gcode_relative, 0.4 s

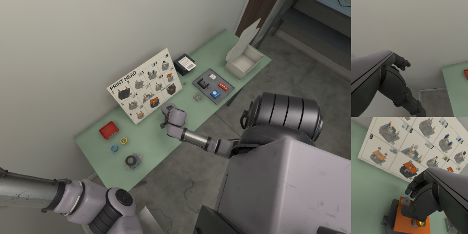R 366 -344 938, -1 0 -100, 79 -61 -1, 28, tips 14 25 124, 22 68 125, 5 68 125, -12 41 60, -27 39 54. L 606 140 1349, 0 0 -100, -100 0 0, 96, tips 15 12 123, 26 -105 124, 5 -106 125, -16 -106 122, -40 -102 103. Base. Head -66 68. Camera 183 -52 1764, 15 -34 -93, -92 -40 0

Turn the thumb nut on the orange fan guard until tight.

T1 G91 G1 X-1.3 Y-0.8 Z2.1 A0.1 B0.1 C43.5 S27.6
T1 M100 (thumb) 1.0 0.2 -0.5
T1 M100 (index) -0.3 -1.1 -0.3
T1 M100 (ring) 0.2 -1.1 4.9
T1 M100 (little) 0.3 -1.1 4.2
